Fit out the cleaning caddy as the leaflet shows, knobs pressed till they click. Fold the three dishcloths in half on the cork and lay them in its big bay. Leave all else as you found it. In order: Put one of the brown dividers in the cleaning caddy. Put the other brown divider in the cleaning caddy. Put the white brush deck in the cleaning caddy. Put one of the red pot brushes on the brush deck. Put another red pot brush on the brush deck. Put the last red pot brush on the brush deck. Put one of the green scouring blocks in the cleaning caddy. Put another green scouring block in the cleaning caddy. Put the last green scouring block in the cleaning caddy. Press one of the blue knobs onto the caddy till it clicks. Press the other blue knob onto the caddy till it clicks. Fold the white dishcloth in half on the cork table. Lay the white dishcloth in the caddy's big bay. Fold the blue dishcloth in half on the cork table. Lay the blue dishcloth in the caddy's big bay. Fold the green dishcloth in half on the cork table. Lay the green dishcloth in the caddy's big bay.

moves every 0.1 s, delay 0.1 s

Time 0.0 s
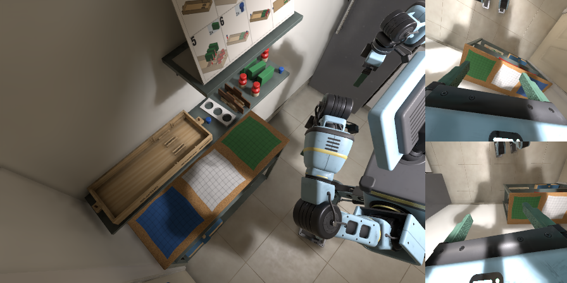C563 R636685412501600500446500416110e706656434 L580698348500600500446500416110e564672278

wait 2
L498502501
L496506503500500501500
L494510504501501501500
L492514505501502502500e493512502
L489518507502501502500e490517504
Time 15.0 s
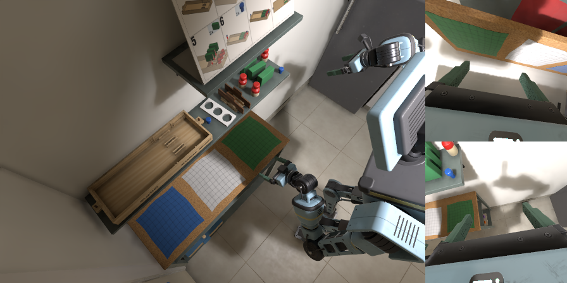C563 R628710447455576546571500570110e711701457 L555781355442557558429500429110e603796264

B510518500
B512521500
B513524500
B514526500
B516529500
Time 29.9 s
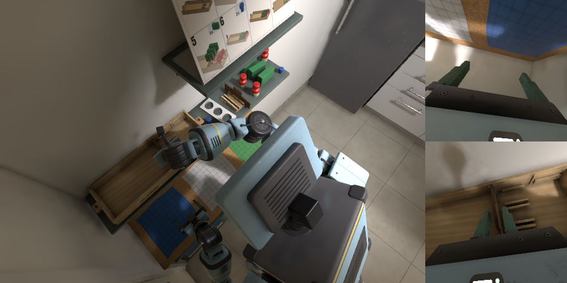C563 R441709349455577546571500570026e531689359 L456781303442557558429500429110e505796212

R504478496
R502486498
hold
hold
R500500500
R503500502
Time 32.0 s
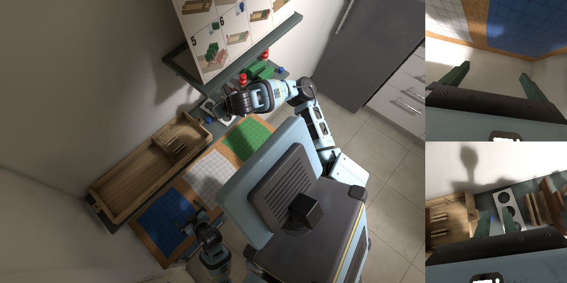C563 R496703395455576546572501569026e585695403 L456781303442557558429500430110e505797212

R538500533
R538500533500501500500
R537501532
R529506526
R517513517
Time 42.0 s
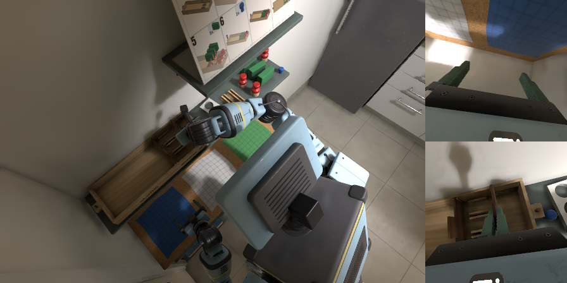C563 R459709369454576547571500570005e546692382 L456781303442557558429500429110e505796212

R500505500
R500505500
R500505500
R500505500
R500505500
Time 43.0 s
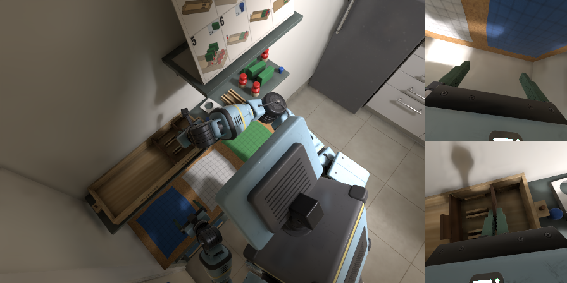C563 R459714369454575547571500571005e547694383 L456781302442557558429500429110e505796212

hold
hold
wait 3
R500501501499500499521
hold
hold
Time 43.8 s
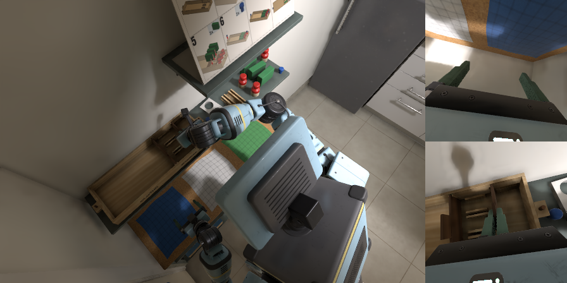C563 R459714369454576546571500571012e547694383 L456781302442557558429500429110e505796212

hold
hold
hold
R502489497
R504479495
R506475493499501500500
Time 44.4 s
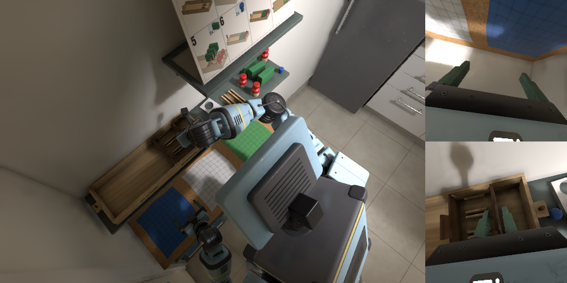C563 R460711368454576546571500571026e547692382 L456781303442557558429500429110e505796212

R506479494
R503486497
hold
hold
hold
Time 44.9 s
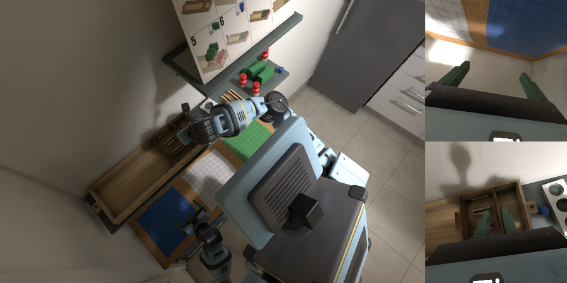C563 R461704367455577546571500570026e547689381 L456781303442557558429500429110e505796212

R510501504500493496500
R520502509500486493500
R525502512500483492500
R526503512500482491500
R525503511501483491500
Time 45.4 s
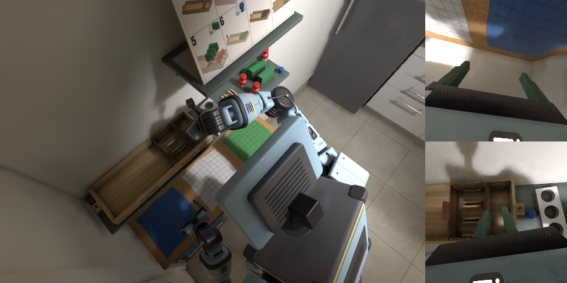C563 R471705371454582535553493585026e556691389 L456781303442557558429500430110e505796212

R525503511500483491500
R525503511500483491500
R525502512500483492500
R525502511500483492500
R524503511500483491540
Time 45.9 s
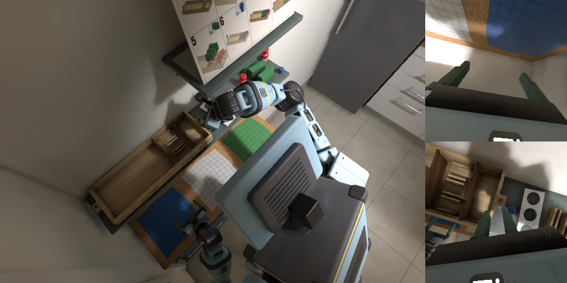C563 R485706377458588522522486597026e567694397 L456781303442557558429500430110e505796212

R517505511500484491540
R508506511501484492540
R504507511501484492540
R504507511500485492534
R504507511500485492500e502497500
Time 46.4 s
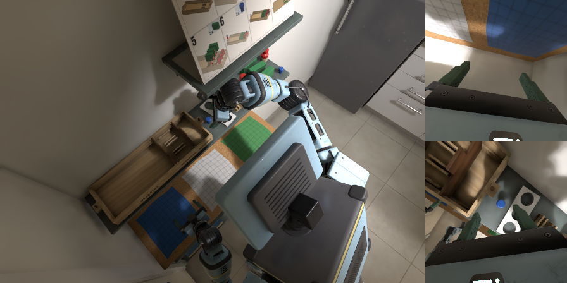C563 R490709383467594511489484598086e571696399 L456781303442557558429500429110e505796212

R504507511500484492500e504491499
R504506511500484493500e502493499
R504507511500484493500e501495499
R504507511501484492500e500495498
R505507512501485492500e498496498
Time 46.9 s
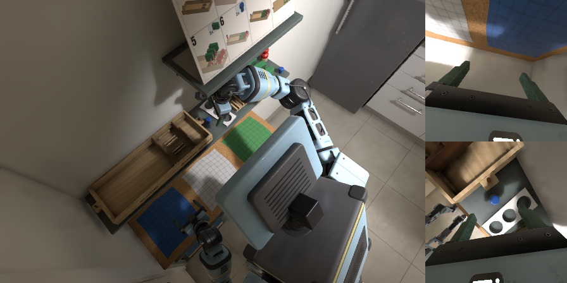C563 R492713389479598504459488590092e572693398 L456781303442557558429500429110e505797212

R505507512501485492500e496495497
R505506512500484492500e497492496
R504506511500484492500e498493496
R504506511500484493500e496492496
R505507512501484492500e495496496
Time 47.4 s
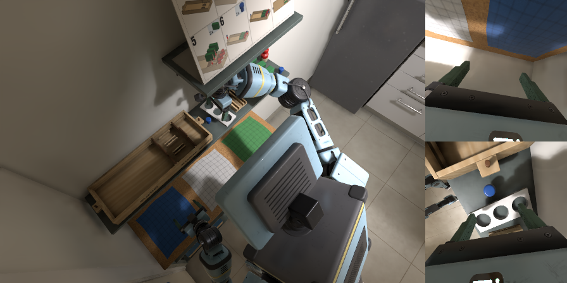C563 R495716395493600500433495574092e570689396 L456780303442557558429500429110e505796212

R505506512501486493500e494496496
R503503507500491496500e496496497
R501501502
hold
hold
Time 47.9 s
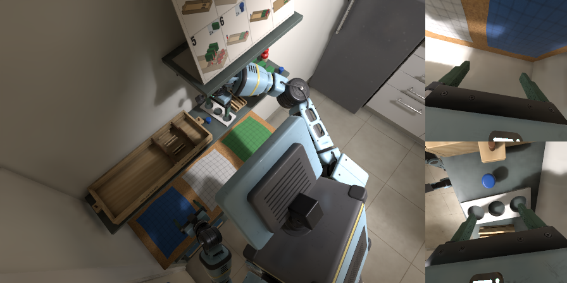C563 R496718399500600500423500564092e569688395 L456781303442557558429500429110e505797212

R500505501501500500492
R500509501
R499511500500501499500
R499510500
R499510500
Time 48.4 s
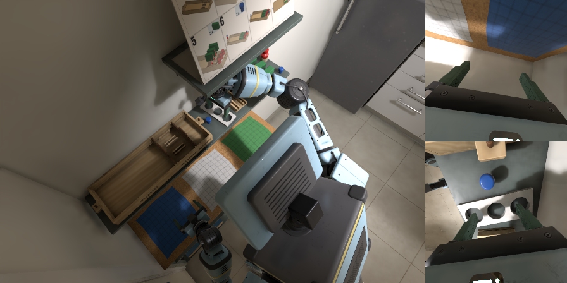C563 R496722399501600500423500564084e569690396 L456781303442557558429500429110e505797212

R500510500
hold
R500502501
hold
R500500500
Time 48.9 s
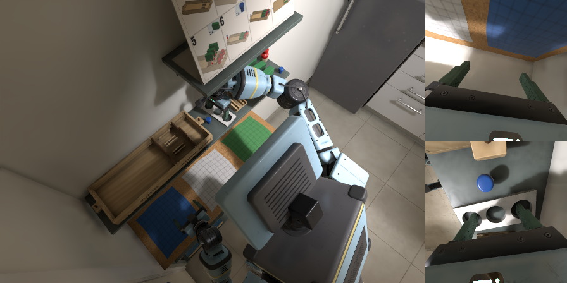C563 R496725399501600500424500564084e569691397 L456781303442557558429500429110e505797212

R500500500500500500494
hold
R500500500500500500494
R500500500500500500494
R500500500500500500494
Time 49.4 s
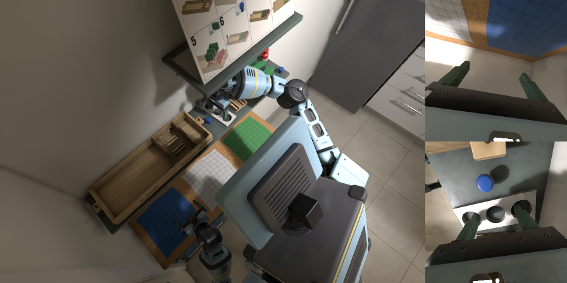C563 R496725399501600500424500564072e569691397 L456781303442557558429500429110e505797212

R500500500500500500494
R500500500500500500494
R500500500500500500494
R500500500500500500494
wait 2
R500500500500500500494
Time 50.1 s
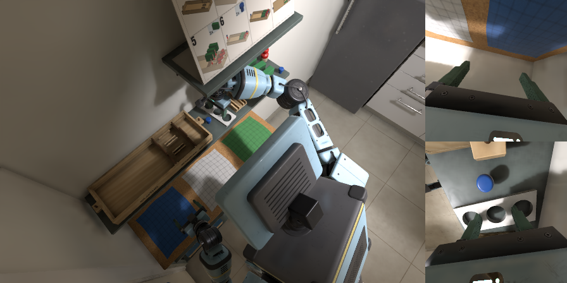C563 R496725399501600500424500564061e569691397 L456781303442557558429500429110e505797212

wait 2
R501496499
R501493499
R501491499
R502490497
R507487491500501500500
R512484484500502500500
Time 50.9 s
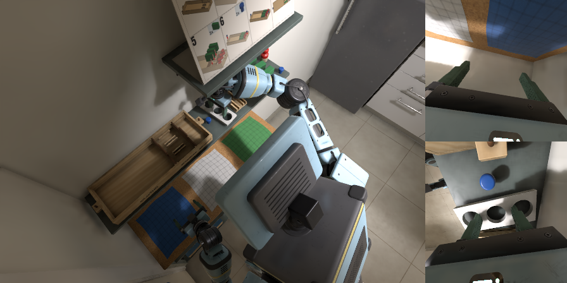C563 R497721398501600500424500565061e570689396 L456781303442557558429500429110e505797212

R515483481500503500500
R514483479500503500500
R507486473500503500500
R500491468500503500500
R496493464500503500500
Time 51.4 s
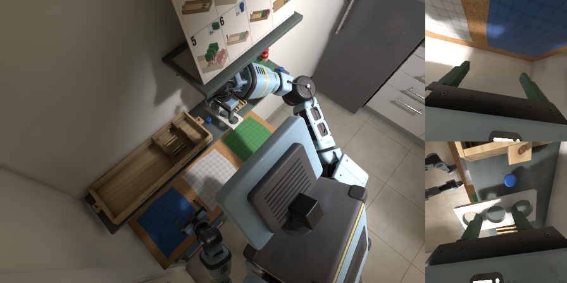C563 R503713386500600501427500569061e573685396 L456781303442557558429500429110e505797212

R494493464500503500500e490489491
R485495467e483489487
R476498470499501500500e474492484
R471501472e471495482
R469500474
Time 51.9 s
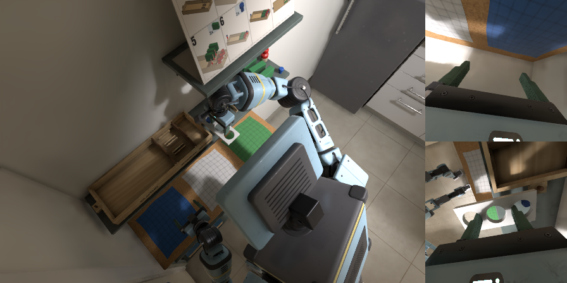C563 R495710368501600500430500571061e562681388 L456781303442557558429500429110e505796212

R466500484
R463500495
R469501507
R477501515
R482501519
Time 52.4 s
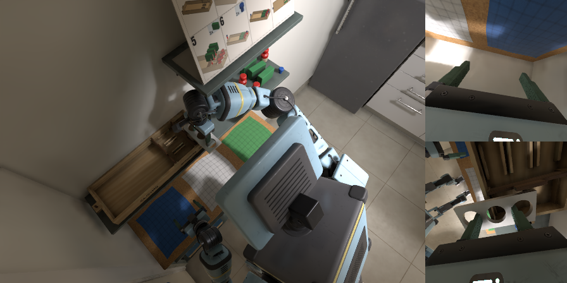C563 R477710364501600500430500571061e548681377 L456781302442557558429500429110e505796212

R482501519
R481501518
R483501516
R490500511
hold
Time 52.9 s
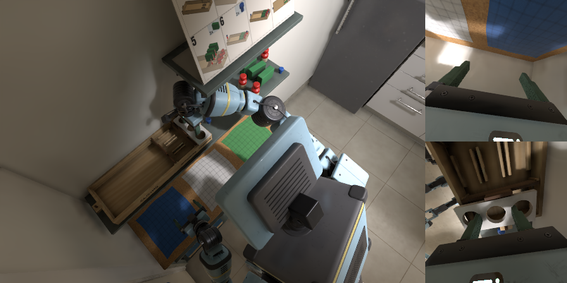C563 R468711373500600500430500571061e540683369 L456781303442557558429500429110e505796212

hold
hold
R499501500
R498502500500499499500
R498502500
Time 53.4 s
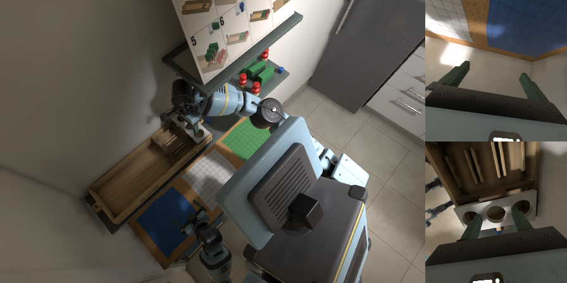C563 R468711374500600500430500571061e539683369 L456781303442557558429500429110e505796212

R498501500
hold
hold
hold
R499500500
hold
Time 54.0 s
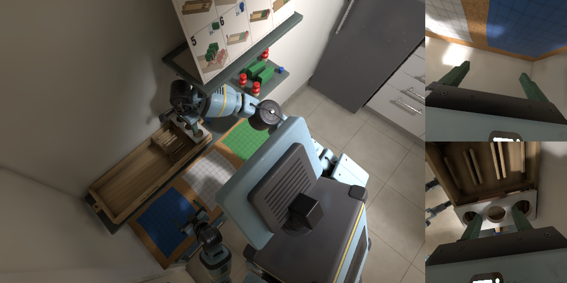C563 R467711374501600500429500571061e538683367 L456781303442557558429500429110e505796212

R499502500
R500504500
R500506500
R500500500
hold
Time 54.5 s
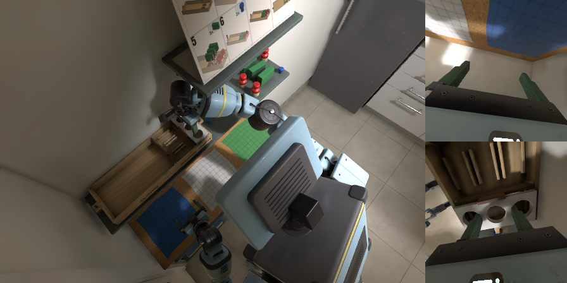C563 R467712374501600500429501571061e538684368 L456781303442557558429500429110e505796212

hold
hold
hold
hold
hold
